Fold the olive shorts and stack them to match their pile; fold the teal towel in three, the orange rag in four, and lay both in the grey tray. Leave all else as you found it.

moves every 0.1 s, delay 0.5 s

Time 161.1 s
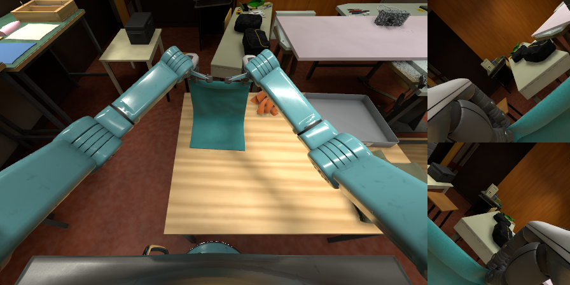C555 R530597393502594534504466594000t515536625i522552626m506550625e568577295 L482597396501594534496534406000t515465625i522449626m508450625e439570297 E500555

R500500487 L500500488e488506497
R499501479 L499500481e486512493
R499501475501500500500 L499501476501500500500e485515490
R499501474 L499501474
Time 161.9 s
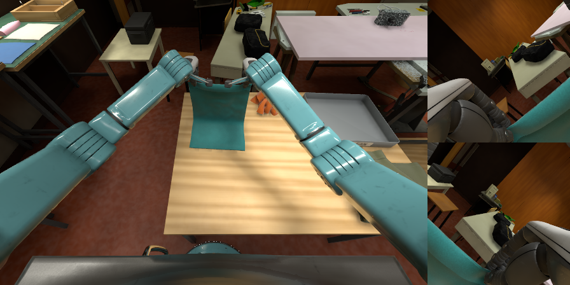C555 R530597385502594535504465594000t515536625i522552626m506550625e572582290 L482597388501594535496535406000t515465625i522449626m508450625e433574294 E500555

R499506474501500500500 L498506474502500500500
R498509474502501500500 L498508475
R498511475 L498510475502500500500
R498512476501500499500 L499512476502500500500
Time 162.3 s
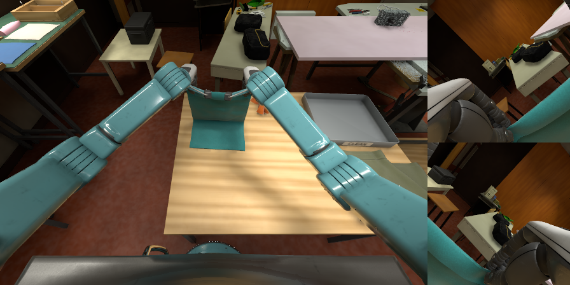C555 R529598375502593537504463593000t515536625i522552626m506550625e576587285 L482598378501593536496536407000t515465625i522449626m508450625e427580289 E500555

R499512476502500499500 L499513476502500500500e489510485
R499513477502500500500 L499513477502500500500
R499514478502500500500 L499514478502500500500
R498516479502500500500 L499516479502500500500
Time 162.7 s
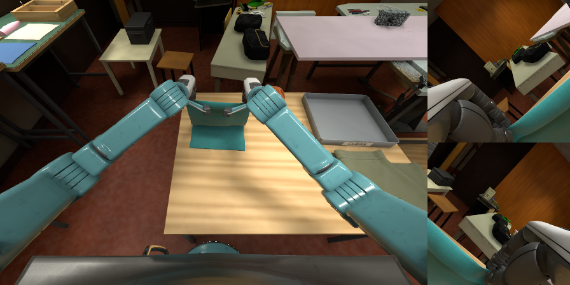C555 R529601364502592539505461592000t515536625i522552626m506550625e579593277 L481601367502592539496539408000t515465625i522449626m508450625e422586282 E500555

R498518480502500500500e508508482 L499518480502500500500
R499519481502500499500 L499519481502500500500
R499520481502500499500 L499520481502500500500
R499520481502500500500 L499520481502500500500
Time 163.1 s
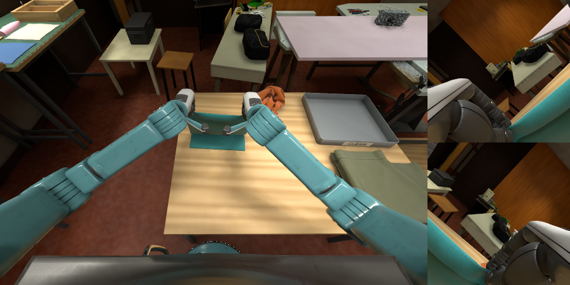C555 R529607354502591542504458591000t515536625i522552626m506550625e582598269 L481607357502591542496542409000t515464625i522449626m508450625e419590275 E500555

R499520481503500500500 L498520481502500500500
R499520482503500500500 L499520482503500500500
R498520482503500500500 L499520482503500500500
R499520482503500500500 L499520482503500500500e494505483
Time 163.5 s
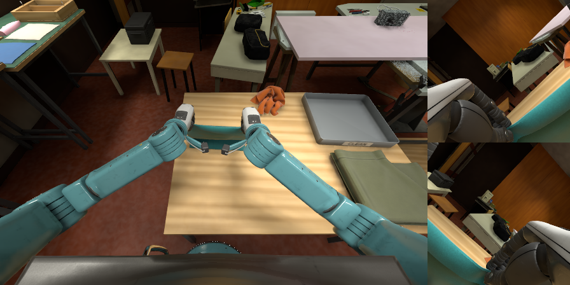C555 R528614346502589545504455589000t515536625i522552626m506551625e585601261 L480614349502590545496545411000t515464625i522449626m508450625e416595268 E500555

R499521482503500499500 L499520482503500500500
R499521482503500499500 L499521482503500500500
R499521483503500500500 L499522482503500500500
R499522484504500500500e503502485 L499522484504500500500
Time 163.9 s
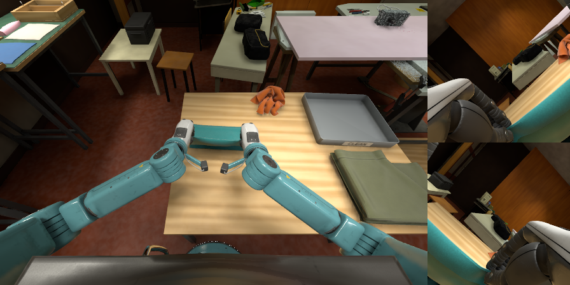C555 R528623338502587548504452587000t515536625i522552626m506551625e586604252 L480623341502588548496548412000t515464625i522449626m508450625e414598259 E500555

R499522485504500500500 L499522485504500500500
R499523485504500500500 L499523486504500499500
R499523486504500500500 L499523486505500499500
R499521488504500499500 L499521487505500500500
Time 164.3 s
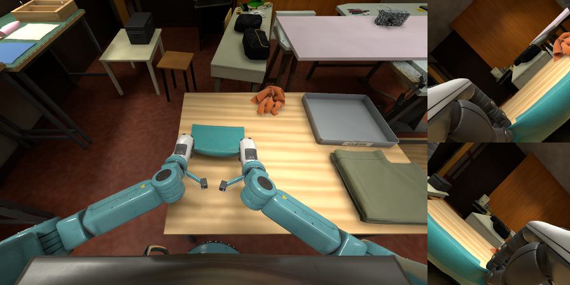C555 R528631331503585552504448585000t515536625i522552626m506551625e587605244 L480631334502586552496552415000t515464625i522449626m508450625e413601252 E500555

R499519490504500499500 L499518490504500500500
R500515492503500500500 L500515493503500500500e501501497
R500511494502500500500 L500511495e501500499
R500506497 L500506497501500500500t504464483
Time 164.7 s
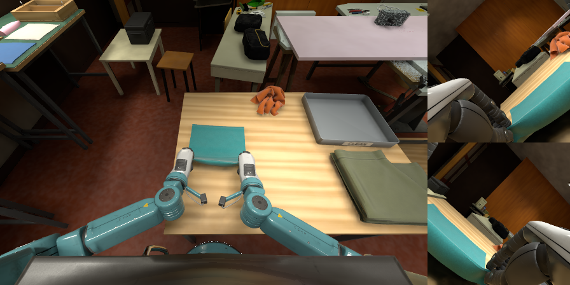C555 R527641325503582557504443582000t515536625i522552626m506551625e587606238 L479641328502582557496557418000t515464625i522449626m508450625e414603245 E500555

hold
hold
hold
hold
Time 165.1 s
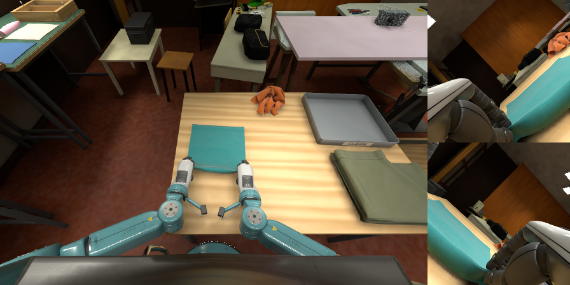C555 R527647321503579561504439579000t515536625i522552626m506551625e586607235 L479647325502579561496561421000t515464625i522449626m508450625e415604242 E500555

L499500499
R500499498t503526489i498484493m498496497 L499499498499500500500t503474489i498515493m496504497
R500499497499500500500t501500498i499507500m498515501 L500499497t500500498i500492500m496486501
R500499497t500478500i499527500m498529501 L500499497499500500500t500523500i500471500m497469501
R500499497499500500500t500471500i496532499m499531500 L500499497499500500500t500529500i500469499m499474500
R500499497t500472500i498526498m500521499 L500499498498500500500i499475499
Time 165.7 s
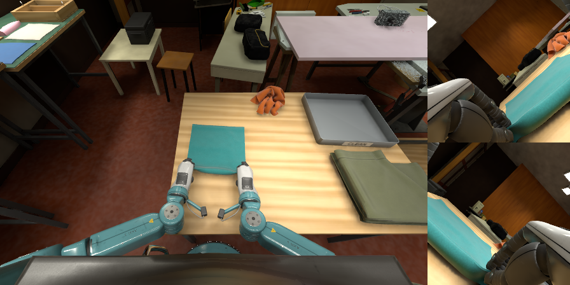C555 R527648321503579561504439579000t515536625i522552626m506551625e586607235 L479648324502579561496561421000t515464625i522449626m508450625e415604242 E500555

R500499497498500500500t500487500i499512499 L500499498t500511499m500490499
R500499497t500496500m500502500 L500499497499500500500t500503500m500494500
R500498494497500500500 L499498494497500500500
R499498491496500501500t500501500 L499497491496500501500
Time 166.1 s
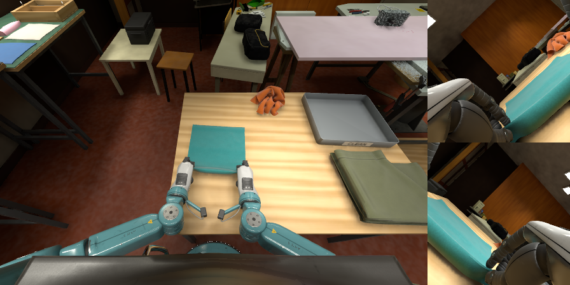C555 R527647320503580560504439580026t516528624i522566627m504571626e586607234 L479647323502580560496560420027t515473624i522433626m504430626e414604241 E500555

R499497490495500501500i500499500 L499497490495500501500
R499497490495500500500 L499498490495500500500
R499497490495500500500 L499498490495500500500
R500497490495500500500e505499499 L500497490495500500500
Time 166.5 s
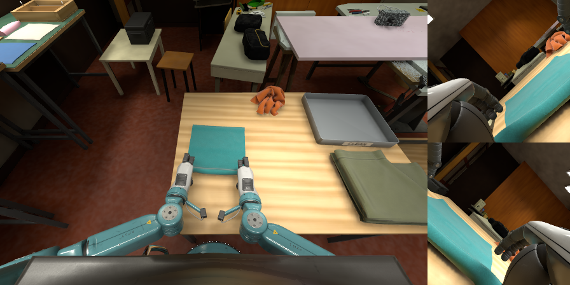C555 R527647318503582558504442581062t515508625i521585625m504585625e587607233 L479647321503582557496558418061t515491624i521416625m504416625e413604240 E500555

R501493495494500501500 L500493495494500500500
R501489500492500501500 L500488500492500501500
R501483502489500501500 L499482503489500501500
R502478503486500501500 L498478504485500501500
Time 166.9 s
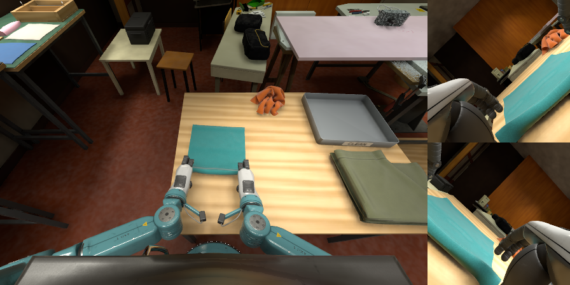C555 R527646314503585553504447585060t515509624i521584625m504584625e588606231 L479646317502585552496552415061t515491625i521416625m504416625e412603239 E500555

R503475505484500501500 L498475506484500501500e499494524
R505474508484500500500 L498475509484500501500
R507476513485500500500 L497477513485500501500
R509479517487500501500 L497479517487500501500
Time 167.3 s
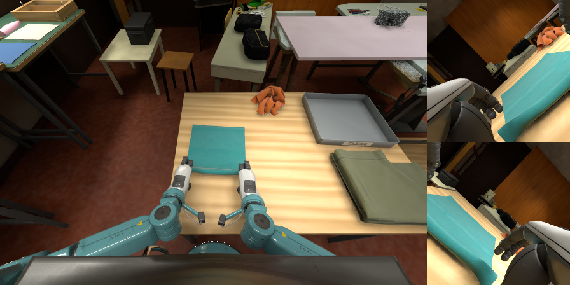C555 R527642312502590543504456590060t515509624i521584625m504584625e589606233 L479642315502590543496543410061t515491625i521416625m504416625e410602241 E500555

R508483516490500501500 L497482516490500501500
R507487513493500500500 L498487513493500500500
R504493507496500500500 L498493507496500500500
R502497503
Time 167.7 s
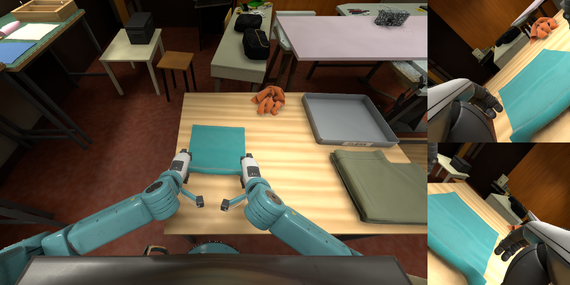C555 R529632314501597523504477597060t515509624i521584625m504584625e588606242 L477632317501598522496522403061t515491625i521415625m504416625e411600251 E500555

hold
hold
R499502507t500503500i500497500m500497500 L502502507t500497500i500503500m500503500
R498504514499500500500t500504500i500498500m500499500 L503503514499500500500t500496500m500501500
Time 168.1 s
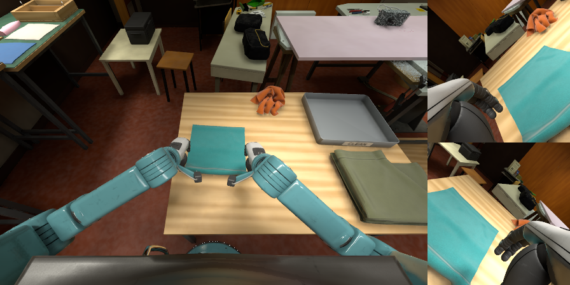C555 R532626319501600509504491599060t515509624i521584625m504584625e586604250 L476626323500600509495509401061t515491625i521415625m504416625e413598259 E500555

R497506521498500500500t500515499i500491499m500495499 L503506520498500500500t501485499i500510500m500505500
R496508524498500500500t500501500i500499500m500499500 L504508523498500500500t500497500i500502500m500502500
R496510525498501500500t500510499i500492500m500494500e493496518 L504510524498500500500t500490499i500508500m500505500
R497512524498501501500t500495500i500502500m500499500e493496517 L504512523498500500500t499505500i500497500m500501500
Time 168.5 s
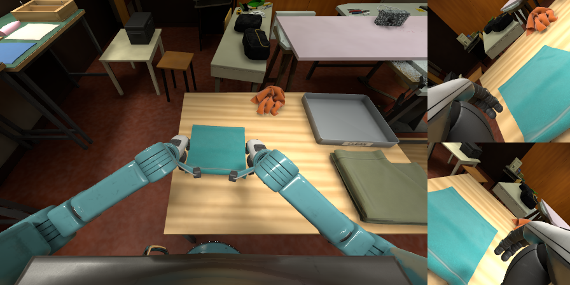C555 R532626320501600509504491600060t515509624i521584625m504584625e586604250 L476626323500600508495508400061t515491625i521416625m504416625e413598260 E500555

R497513522498500501500i500502500 L504513521498500500500m500499500
R497514521498500500500m500502500 L504514520498500500500m500498500
R497515519498500500500 L504515519498501500500m500499500
R498516518498500500500 L503516518498501500500e508496510
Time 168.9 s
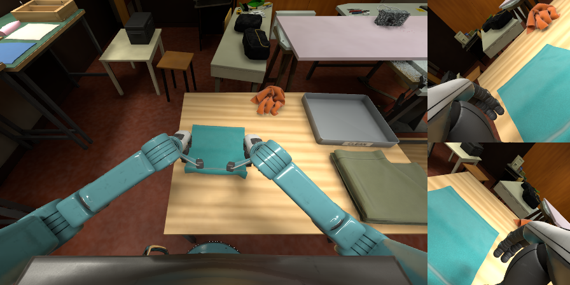C555 R530629330501600506505494600047t515517624i521578625m504580625e582603257 L478629333500600505495505400046t516482624i521422625m504420625e417597265 E500555

R498516517 L503517516e508496509
R499518515499500501500 L503518515499500500500
R498520512 L503520513
R499522510 L502522511
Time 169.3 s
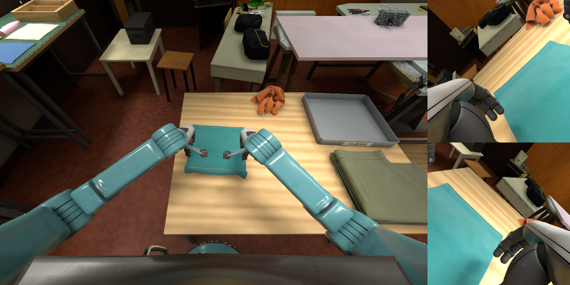C555 R529634338501600502505498600051t515514624i521580625m504580625e579602263 L479634340500600502495502400051t515486624i521420625m504419625e422596269 E500555

R499521506 L501521506
R500519502 L500519502
R500515500 L500515500
R500512500 L500511500
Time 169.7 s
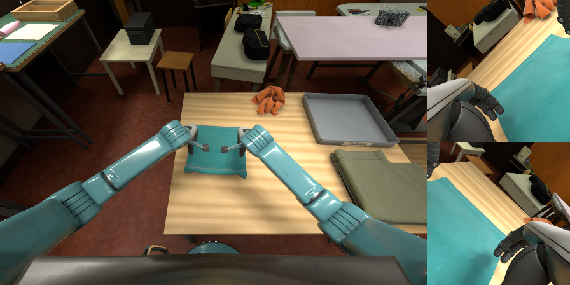C555 R528642344500600500505500600052t515514624i521580625m504580625e575601266 L480642347500600499494499400052t515486624i521420625m504419625e426595273 E500555

R500507500 L500506499
L500505499
hold
hold
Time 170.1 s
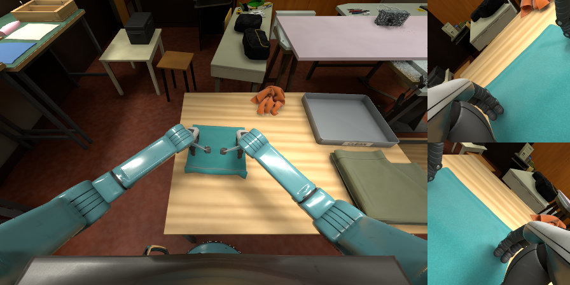C555 R528650347500600500505500600052t515514624i521580625m504580625e573602266 L481650350500600499494499400052t515486624i521420625m504420625e429596272 E500555

R500504499501500500500 L500504498501500500500m500498501
R500504498503500499500i500502500m501502501 L500505498503500500500
L500504498i501498501
R500504499500500500500
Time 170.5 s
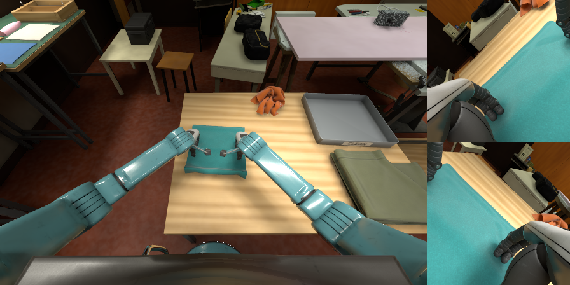C555 R528652347500600501505499600051t515514624i521579625m504580625e573602266 L481652350500600501494501400051t515486624i521421625m504421625e429596272 E500555

Lm500498501
Ri501501501 Lt501501500
Rt500503500i501498500m500498500 Lt501497500i500503500m500502500
Rt500505500i500495500m500495500 Lt501495500i500505500m500505500
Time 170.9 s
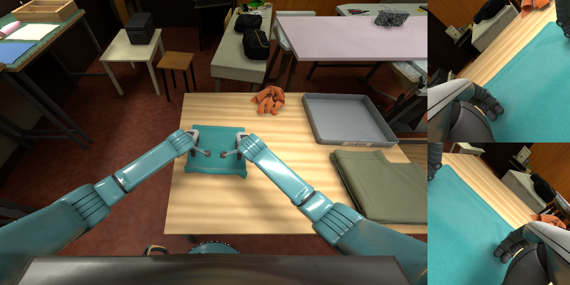C555 R528652347501600505505495600051t515514624i521580625m504580625e573603264 L481652350500600504494504400051t514486624i521420625m504420625e429597271 E500555

Ri500495500 Li500505500
Rt500505500i500495500m500495500 Lt500495500i500506500m500505500
R501504499i500495500m500495500 L499505499t500496500i500507499m500505500
Rt500504500i500495500m500495500 Lt500496500m500505500
Ri500495500m500495500 Lt500496500i500506500m500505500
Rt500504500i500495500m500496500 L499504498498500500500t500496500m500505500
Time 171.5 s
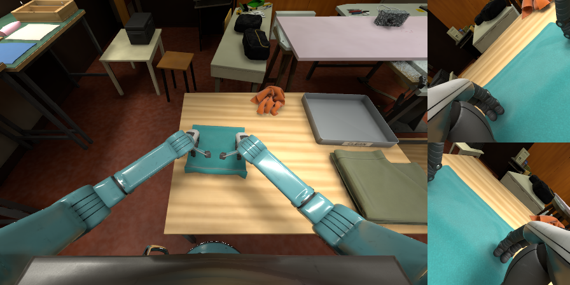C555 R528652347500600505505495600048t515516624i521578625m504578625e573603264 L481652350500600505494505400047t515484624i521422626m504422625e429597271 E500555

R501504499498500500500t500504500i500494500m500496500 Lt500496500i500505500m500505500
Rt500504500i500494500m500496500 L499505499t500496500i500506500
Rt500504500i500494499m500496500 Lt500495500i500507500m500504500
Rt500504500i500493499m500496500 Lt500495500i500506500m500504501
